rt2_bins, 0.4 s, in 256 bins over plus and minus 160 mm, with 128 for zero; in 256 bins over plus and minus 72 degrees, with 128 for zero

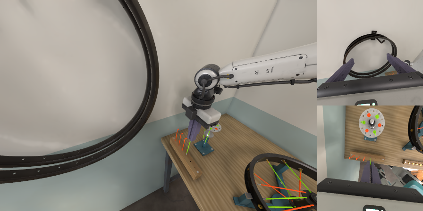R 457 -120 1031, 0 0 -100, -88 -47 0, 4. L 74 289 1564, 93 14 -34, 23 -94 26, 128. Base. Head 3 34. Camera 158 4 1392, 82 4 -57, 5 -100 0

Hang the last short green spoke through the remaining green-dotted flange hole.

0 131 121 186 128 128 179 255 128 128 128 128 128 128 0 128 128 128 128 128
